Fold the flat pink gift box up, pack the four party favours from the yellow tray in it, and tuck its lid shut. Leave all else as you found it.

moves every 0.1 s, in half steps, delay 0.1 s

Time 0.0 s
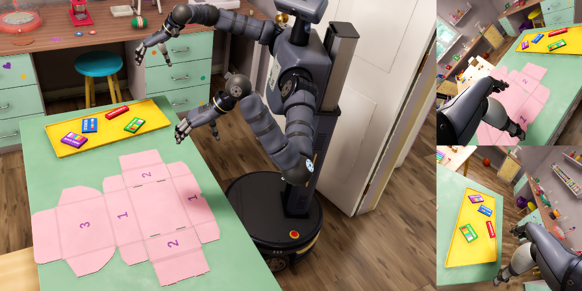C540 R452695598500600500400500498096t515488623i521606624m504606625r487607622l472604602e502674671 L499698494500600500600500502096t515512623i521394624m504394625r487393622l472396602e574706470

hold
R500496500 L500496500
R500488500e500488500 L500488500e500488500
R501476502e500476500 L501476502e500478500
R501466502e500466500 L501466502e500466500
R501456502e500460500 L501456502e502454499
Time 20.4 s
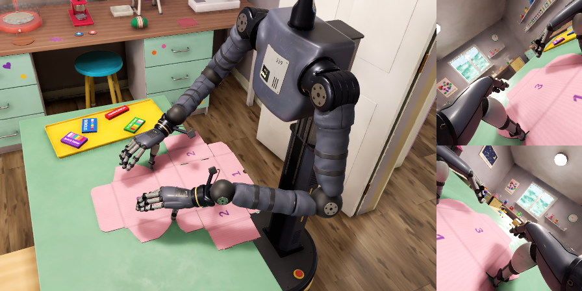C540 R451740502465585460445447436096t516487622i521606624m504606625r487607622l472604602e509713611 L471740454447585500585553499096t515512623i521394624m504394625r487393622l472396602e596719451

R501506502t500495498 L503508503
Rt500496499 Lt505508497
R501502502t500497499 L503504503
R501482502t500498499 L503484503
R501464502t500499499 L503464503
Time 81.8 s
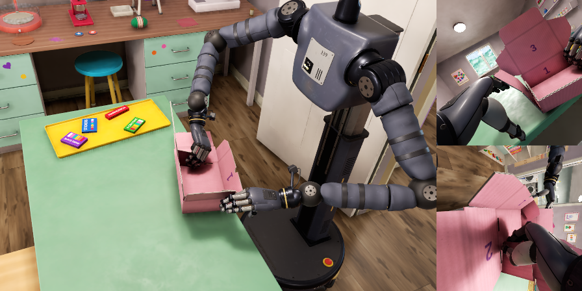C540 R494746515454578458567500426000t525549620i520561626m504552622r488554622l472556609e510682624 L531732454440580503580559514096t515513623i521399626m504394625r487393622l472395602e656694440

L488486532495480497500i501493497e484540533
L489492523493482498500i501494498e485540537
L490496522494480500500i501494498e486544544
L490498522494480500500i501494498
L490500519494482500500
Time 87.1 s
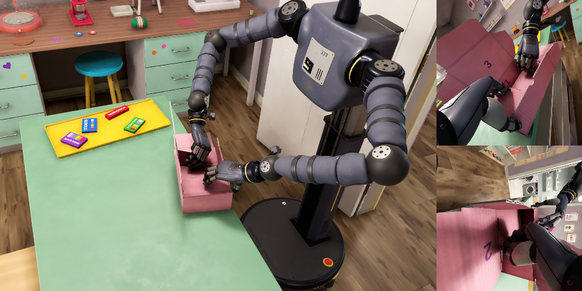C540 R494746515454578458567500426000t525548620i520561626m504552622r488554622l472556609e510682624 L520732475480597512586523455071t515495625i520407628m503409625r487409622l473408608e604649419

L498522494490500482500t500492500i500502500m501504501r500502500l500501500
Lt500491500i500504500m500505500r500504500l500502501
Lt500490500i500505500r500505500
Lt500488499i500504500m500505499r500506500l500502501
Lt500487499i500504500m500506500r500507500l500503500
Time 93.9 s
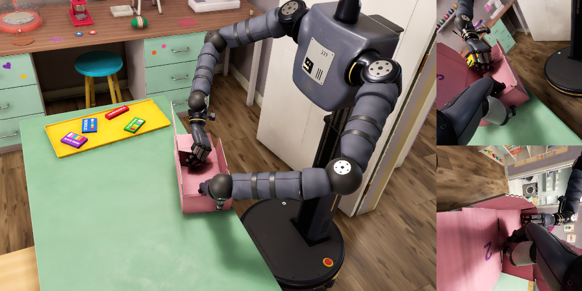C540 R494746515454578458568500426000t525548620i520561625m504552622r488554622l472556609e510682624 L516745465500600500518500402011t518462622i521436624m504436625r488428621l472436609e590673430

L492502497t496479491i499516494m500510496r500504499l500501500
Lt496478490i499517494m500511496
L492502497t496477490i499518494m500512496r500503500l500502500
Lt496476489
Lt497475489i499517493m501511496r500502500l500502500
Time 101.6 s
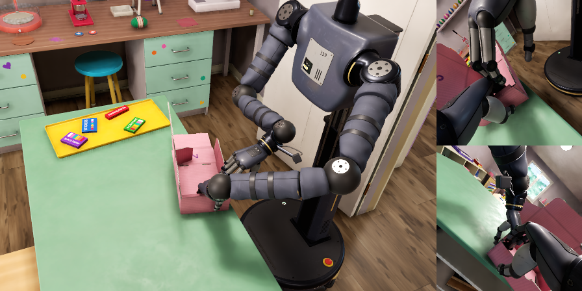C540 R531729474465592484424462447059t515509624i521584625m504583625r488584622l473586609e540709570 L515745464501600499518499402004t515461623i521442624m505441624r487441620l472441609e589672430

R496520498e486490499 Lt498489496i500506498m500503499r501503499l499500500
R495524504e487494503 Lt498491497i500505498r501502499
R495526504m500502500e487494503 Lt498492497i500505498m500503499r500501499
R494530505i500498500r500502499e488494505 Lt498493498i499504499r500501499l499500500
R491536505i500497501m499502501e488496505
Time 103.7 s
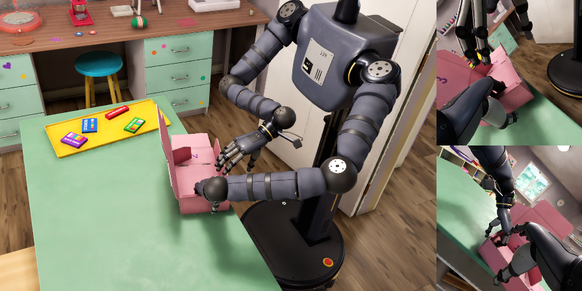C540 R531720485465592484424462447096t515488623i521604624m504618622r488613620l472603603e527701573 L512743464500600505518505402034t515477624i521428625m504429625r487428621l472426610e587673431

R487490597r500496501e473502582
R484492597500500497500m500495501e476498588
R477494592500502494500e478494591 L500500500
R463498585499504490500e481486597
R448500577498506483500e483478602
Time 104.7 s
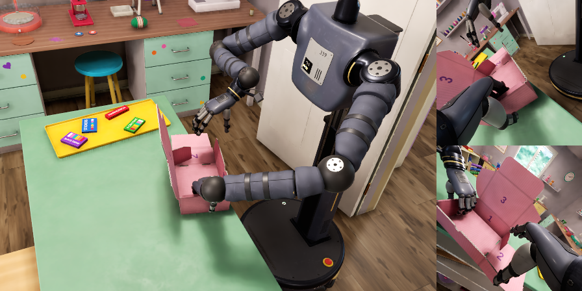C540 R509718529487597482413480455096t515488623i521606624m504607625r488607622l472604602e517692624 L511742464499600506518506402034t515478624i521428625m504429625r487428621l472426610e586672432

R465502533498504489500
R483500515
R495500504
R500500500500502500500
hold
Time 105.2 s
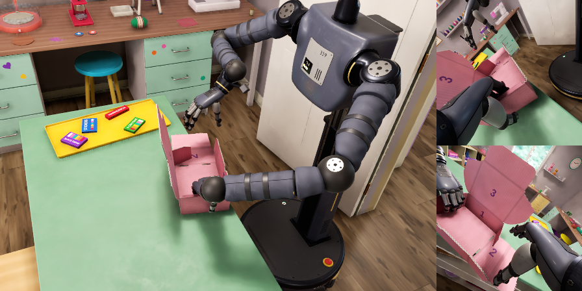C540 R503719535494598481411486458096t515488623i521606624m504607625r488607622l472604602e517686635 L511742464500600506518506402034t515478624i521428625m504429625r487428621l472426610e586672432

hold
hold
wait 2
L503496503
hold
hold
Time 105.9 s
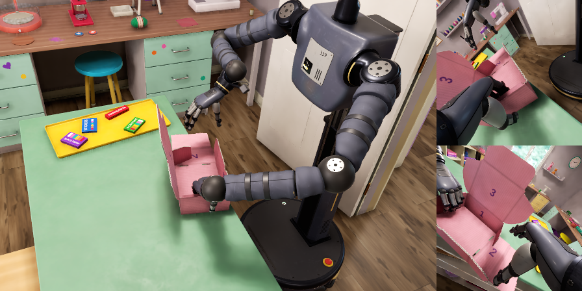C540 R503719535494598481410486458096t515488623i521606624m504607625r488607622l472604602e518686635 L511741465500600506518506402034t515478624i521428625m504429625r487428621l472426610e586672432

L502500499
hold
hold
hold
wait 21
L499484498501498502500
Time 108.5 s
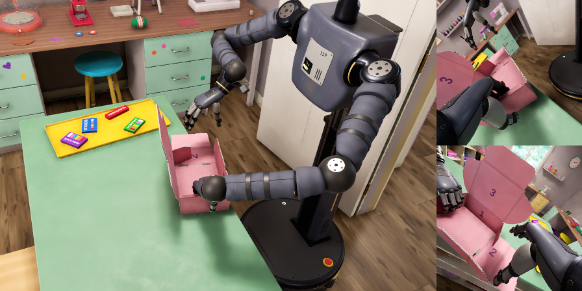C540 R503719535494598481410486458096t515488623i521606624m504607625r488607622l472604602e518686635 L511741465499600506518506402034t515478624i521428625m504429625r487428621l472426610e587672432

L498466494
L496444490497498500500
L494432487493498498500
L491436481490498501500
L492454478489500502500
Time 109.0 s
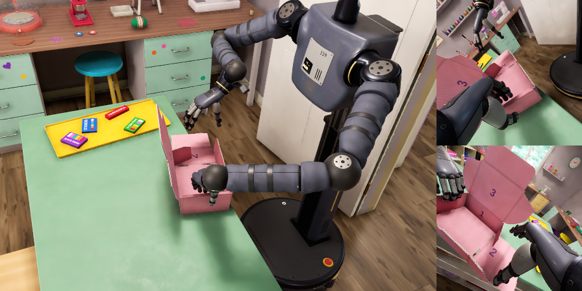C540 R503719535494598481410486458096t515488623i521606624m504607625r488607622l472604602e518686635 L510729462499600503519503402034t515478624i521428625m504429625r487428621l472426610e588667429

L494484478493500504500
L497508484
L501522492
L500524497e497504503
L500524500
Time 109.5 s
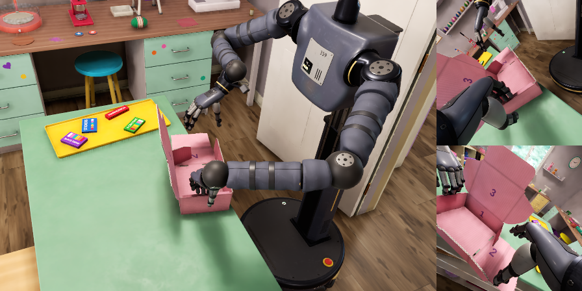C540 R503719535494598481410486458096t515488623i521606624m504607625r488607622l472604602e518686635 L509727458497600500519500402034t515478624i521429625m504429625r487428621l472426610e588665428

L502532499i500500501
L500536497m499498501
L500538494i500498502m499496502
L502538493i500496502
Lm499494503
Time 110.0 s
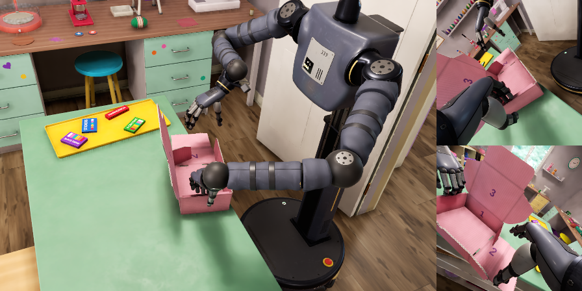C540 R504718535493598480410485458096t515488623i521606624m504607625r488607622l472604602e518686635 L508728459496600501519502402031t515478624i521431624m504432624r487428621l472426610e587665429

Li500495502
Lm500493503
Li500494503m500492504
L502534493t500506500i501487502m500485503r500493500l500494500
L502522496t500515500i501476501m500474502r500485500l500485500
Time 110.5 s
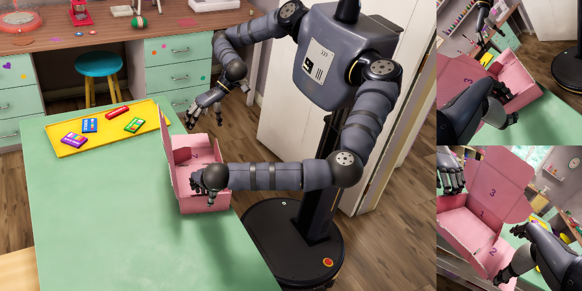C540 R504718535493598480410486458096t515488623i521606624m504607625r488607622l472604602e518687635 L509728459496600502519503402033t515478624i521430625m504430624r487428621l472425610e588666428

L501508504t500522500i501464498m500463500r500479500l500481497
L500492527496496495500i500463496m500464499r500483500
L498470547498490494500i500491498m500492499l501493497
L505474570501482492500i499507501m500508500l500495498
L509488586504478489500i500512502m500512501e491490502
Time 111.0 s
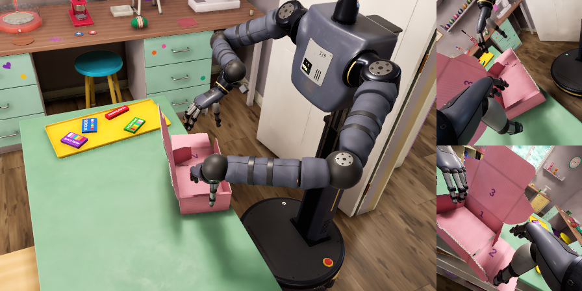C540 R503719535494598481410486458096t515488623i521606624m504607625r488607622l472604602e517687635 L509725465500600500524500403090t515500624i521396624m504396625r487405621l473408608e588664428

L505494591504476486500l499497499
L503500588502476487500
L506514580504478489500
L510530563503484492500
L510554539503492497500
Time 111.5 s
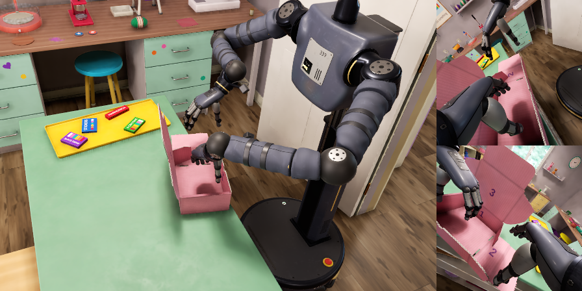C540 R503719535494598481410486458096t515488623i521606624m504607625r488607622l472604602e518686635 L511726488511599503544498410081t515501624i521405625m504405625r487405621l472404607e584663430

L512572519e499532511
L512578511e499532511
L515566514500500500500
L521540518
L527518519
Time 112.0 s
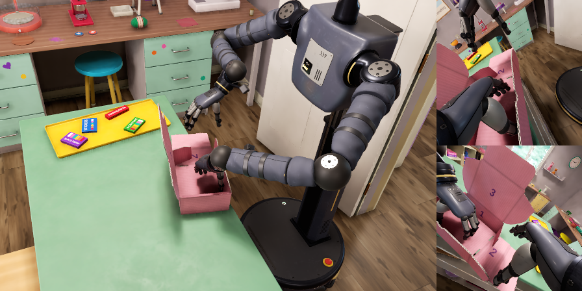C540 R503719535494598481410486458096t515488623i521606624m504607625r488607622l472604602e517687635 L514743493511599505546499411081t515501624i521405625m504405625r487405621l472404607e584671433

L531504520
L535502522
L533500522
L530500519
L526500517
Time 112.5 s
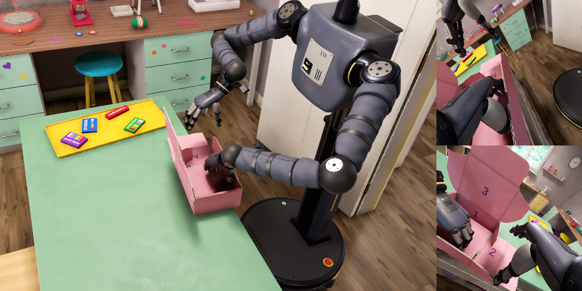C540 R503719535494598481410486458096t515488623i521606624m504607625r488607622l472604602e517687635 L523744499511599504546499411081t514501624i521405625m504405625r487405621l472404607e587672431

L515500508t501493500i500507500m500506500r500506500l500505502
L500500494498502501500t501487500i500513500m500512500r500513500l500511503
L487500479498506504500t501487500i500513500m500512500r500513500l500511502
L478498466497508505500t500488500i500513500m500512500r500512500l500511501e497494500
L474500459495510507500t500489500i500512500m500512500r500512500l500511500e497492500
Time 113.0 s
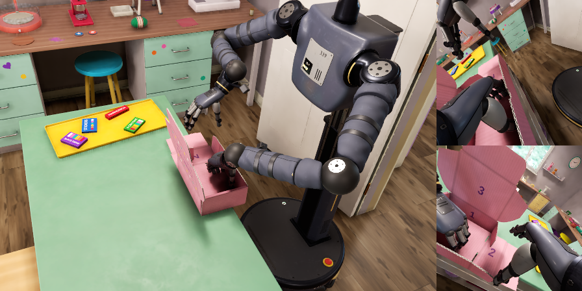C540 R503719535494598481410486458096t515488623i521606624m504607625r488607622l472604602e517687635 L523744498509600503543499410056t515489624i521418625m504417626r487417621l473415609e589672430

L472500456497510508500t500491500i500505500m500507500r500505500l500504500e497494500
L472500456497510508500t500498500i500505500m500505500r500505500l500504500
L472500456495510507500t500498500m500503500l500503500
L474504461495508507500t501492499i500505499m500503499
L483514475497506505500t500501500i500501500m500501500l500500499
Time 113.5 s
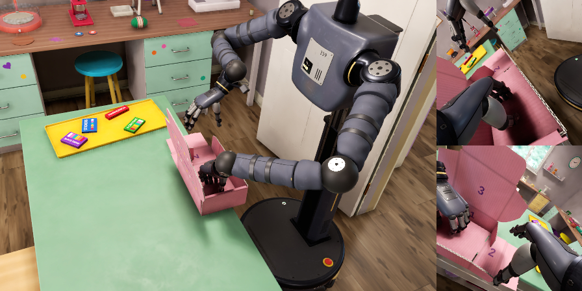C540 R503719535494598481410486458096t515488623i521606624m504607625r488607622l472604602e518686635 L516744486503600499535498406037t515480624i521428625m504427626r487427621l473425609e588671431

L491522487t500495499i500503499m500502499l500501500
L498522494t500502501i500499501m500500501
L500520497i500498501m500500501
L502520496m500499501
L500522494i499496501m500498501
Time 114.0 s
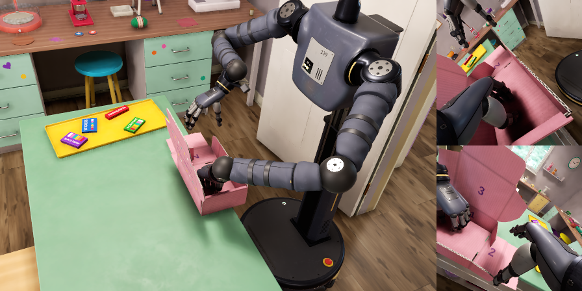C540 R504718535493598480410486458096t515488623i521606624m504607625r488607622l472604602e518686635 L514747484500600499533499406031t515477624i521431625m504430625r487427621l473426609e587673432

Lt500502500
Li499495501m499497501
Lt499503500i499495501
Li500494501m499497501
hold
Li500494502m500497502
Lt499502501
Lm500497501
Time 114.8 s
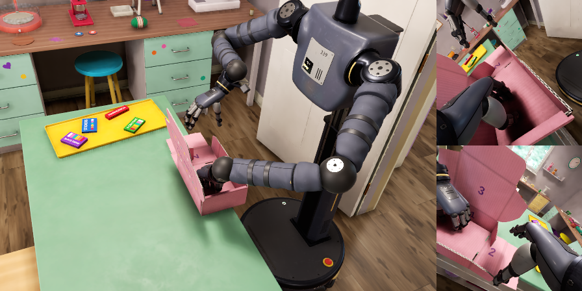C540 R504718535493598481410486458096t515488623i521606624m504607625r488607622l472604602e518686635 L513747483500600499533499406034t515478624i521429625m504429625r487427621l473426609e587673432

Lt499500500i500494501
Li500494501
hold
hold
hold
hold
Lt500499500i500494501m500498501
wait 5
Li500494502
Lm500499501
hold
Li500493501
hold
hold
hold
Li500492501
hold
hold
hold
hold
Lm500500501
Lm499500500
Li500492501m500501500
hold
hold
Lt500501500
hold
Li500491501
hold
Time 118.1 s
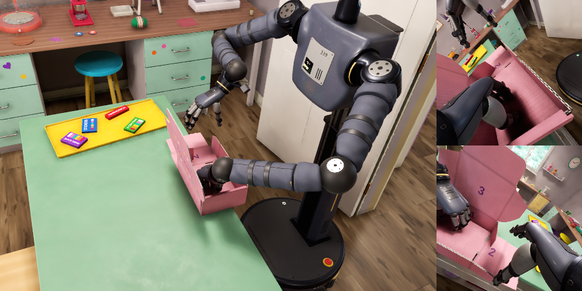C540 R504718535493598481410486458096t515488623i521606624m504607625r488607622l472604602e518686635 L513747483500600499533500406034t515478624i521429625m504428625r487427621l473426609e587673432

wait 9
Lm500502500
Li499491501
hold
hold
R497510503
R495524510 Li500490502
R494542521497498500500 L503522497496500498500
R492558531
R492566531494502500500
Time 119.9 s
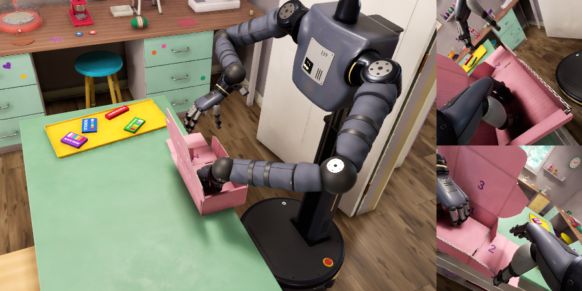C540 R503724538493598479411485458096t515488623i521606624m504607625r488607622l472604602e520687638 L513746483500600499533500406034t515478624i521428625m504429625r487427621l473426609e587673432

R496566522494508500500e525510523 Lm500499500
R501564504497514500500 Li500491501
R505556482500520500500
R499540466500516500500 Lt500499500
R488522460
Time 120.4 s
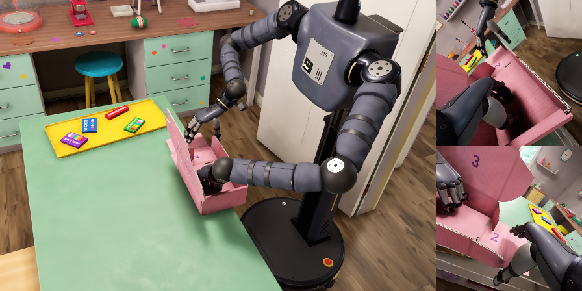C540 R504740540491597478407484468096t515488623i521606624m504607625r488607622l472604602e526692641 L513747483500600499533500406035t515478624i521428625m504429625r487427621l473426609e587673432

R481510463500498500500
R476504473500492500500
R474502480500492500500
R474502483497492500500
R476502481494492500500t502501500
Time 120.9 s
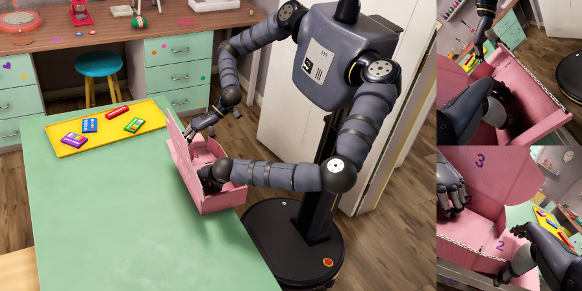C540 R499742532492597477408484465096t514487623i521606624m504607625r488607622l472604602e525696634 L513747483500600499533500406034t515478624i521428625m504429625r487427621l473426609e587673432

R477504477492492499500e489492494
R488504471490494498500 Li500492501
R505504466490496495500 Lt500501500
R518504460489498494500t501501501 Li500492502
R521504460490498495500t502501501
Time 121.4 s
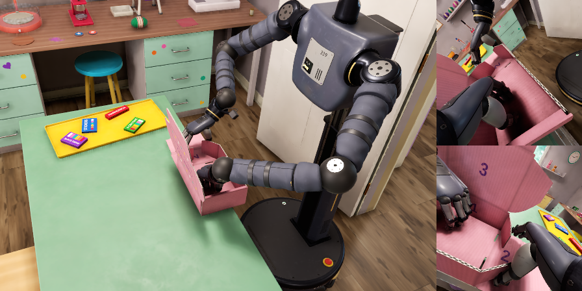C540 R498743525495595469410483461096t514488622i521606624m504607625r488607622l472604602e523696631 L513747483500600499533499406034t515478624i521428625m504429625r487427621l473426609e587673432

R520504459490498495500 Lm500499500
R520504459492498497500t505501500i501500500
R521504457492500497500t507499500
R521504457492500497500t508497499
R518502457493500495500t510497500i502501500e503514470
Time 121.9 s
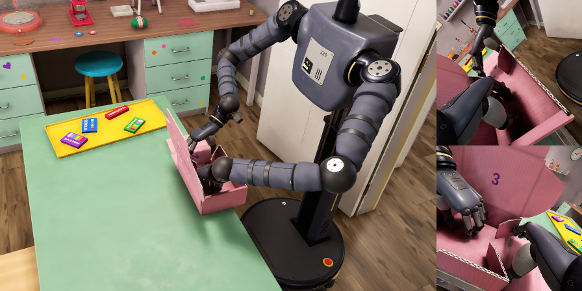C540 R502743516498592461410482461096t510491623i520605624m504607625r488607622l472604602e525700626 L513746483500600499533499406035t515479624i521430626m504428625r487427621l473426609e587673432

R517502461t509496499i502501500e501510470 Li500490501
R506502468497500500500e500508473
R502504475
R496502480t503497498i501501499
R491502487t502499499
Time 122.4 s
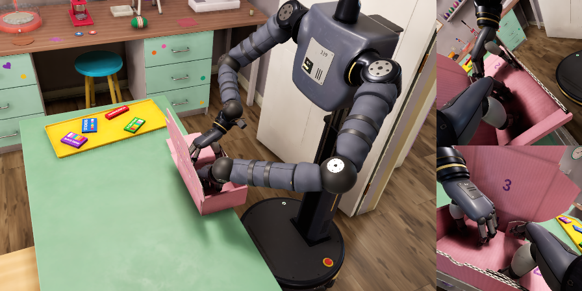C540 R505743507500591458410482461096t520490623i522605624m504607625r488607622l472604602e525703618 L513747483500600500533500406035t515479624i521428625m504428625r487427621l473426609e587673432

R490502498t500501500
R495502510t500503501i499503499
R494502527502500499500t497502501
R491500545503500500500t496501500i499503499 Li500492501
R482500561507502502500
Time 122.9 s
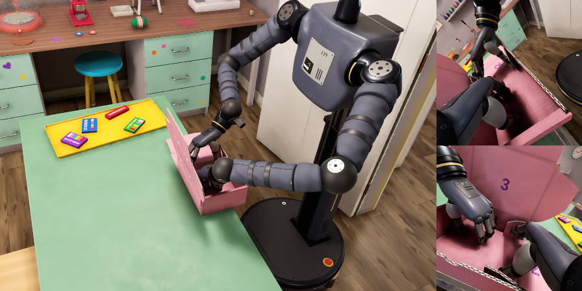C540 R504743510500591459410482461096t520492624i521605624m504606625r488607622l472604602e525703619 L513747483500600500533500406035t515479624i521428625m504428625r487427621l473426609e587673432

R474498571508502503500t500499499e492470558 Lt500499500
R470496575510502505500t499499500
R469496577512500505500t500497500 Li500492501
R478494578511498509500t498496500
R489494579509496516500t500496500
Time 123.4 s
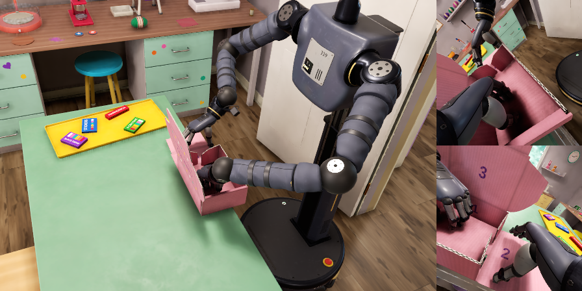C540 R498741530495594467410481461096t517491623i521606624m504606625r488607622l472604602e525695635 L513747483500600499533500406035t515479624i521428625m504428625r487427621l473426609e587674432

R502492578508494522500
R515492577508492527500t498499500e528460568
R526500573504492531500t498500500 Li500493501
R537512566501492531500 Li500493502
R547526557495494531500
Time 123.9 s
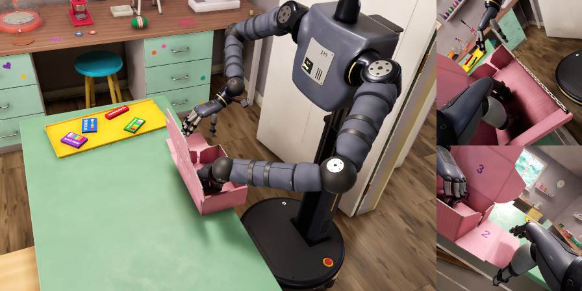C540 R501740551474592471420463454096t515488623i521606624m504606625r488607622l472604602e532685653 L513747483500600499533499406035t515478624i521428625m504428625r487427621l473426609e587673432

R555542548491496532500
R560550541490498530500e553520520
R560550538488498529500e545524509
R549540529490498525500
R534528521493498519500
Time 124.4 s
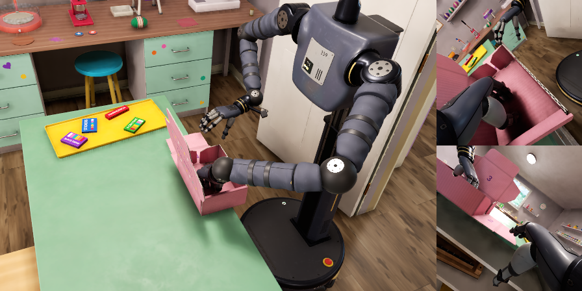C540 R516750563451579463435438456096t515488623i521606624m504606625r488607622l472604602e546687662 L513746483500600500533500406034t515478624i521429626m504428625r487427621l473426609e587673432

R516516510 Li499492501
R504508502
R497504500500500500500
R496502498
hold
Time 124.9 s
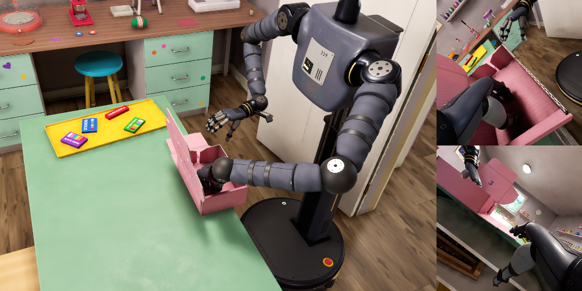C540 R520753565446574461440433457096t515488623i521606624m504606625r488607622l472604602e550690662 L513747483500600500533500406034t515478624i521428625m504428625r487427621l473426609e587674432

Li500492501
hold
R493502498
Lt500501500
R493502498
Li501493501
Li501493502
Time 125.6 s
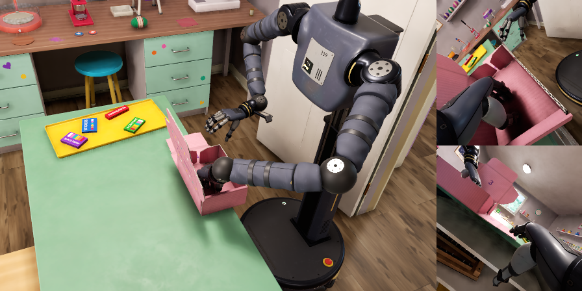C540 R519752565446574461440433457096t515488623i521606624m504606625r488607622l472604602e550690662 L513747483500600499533499406034t515478624i521428625m504428625r487427621l473426609e587673432

hold
R499514498498500501500
R497532497497500505500
R496552498494500511500
R493566498491500514500 Li500492501
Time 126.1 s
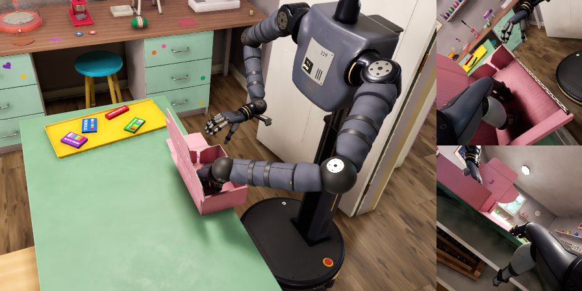C540 R519757565443572459442430458096t515488623i521606624m504606625r488607622l472604602e550692660 L513746483500600499533500406035t515478624i521429626m504428625r487427621l473426609e587673432

R488564492491500511500
R478548487494500508500
R466530482497500505500
R457514479
R459496477
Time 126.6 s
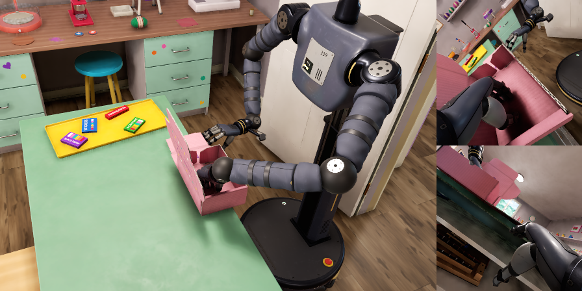C540 R513769562437564455448423463096t515488623i521606624m504606625r488607622l472604602e553702651 L513747483500600500533500406035t515478624i521428625m504428625r487427621l473426609e587673432

R469484482
R479470489500500497500 Li499492501
R491456492500498494500e480472520
R495446494501494492500
R493440495501494489500
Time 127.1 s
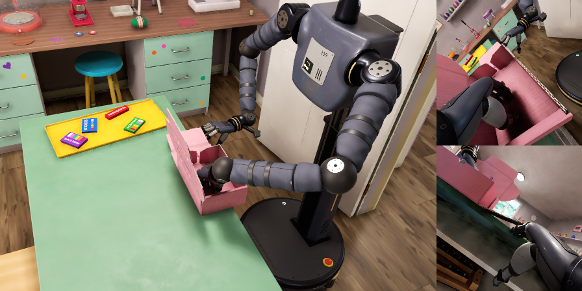C540 R508761558440565454447424462096t515488623i521606624m504606625r488607622l472604602e549700652 L513747483500600499533500406035t515478624i521428625m504428625r487427621l473426609e587673432

R494438490502492485500
R500436482501490480500 Lt500499500
R502432475501490477500
R505430469503490476500
R508432464507490475500m500501499
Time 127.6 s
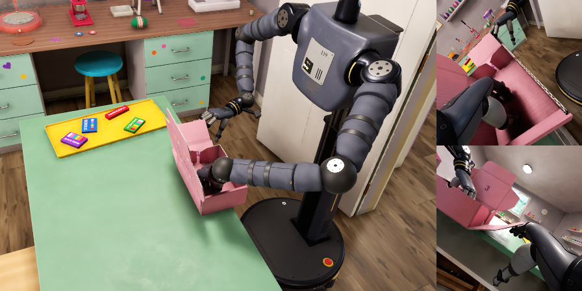C540 R508744554455575451438435457096t515488623i521605624m504606625r488607622l472604602e543689659 L513747483500600499533499406035t515478624i521428625m504428625r487427621l473426609e587673432

R510436457510490472500m500501500 Li500493502
R512444453513490473500e454480481 Li501493502
R510450451517490474500
R509460452523486477500m500499500
R509468455527484479500i501502499
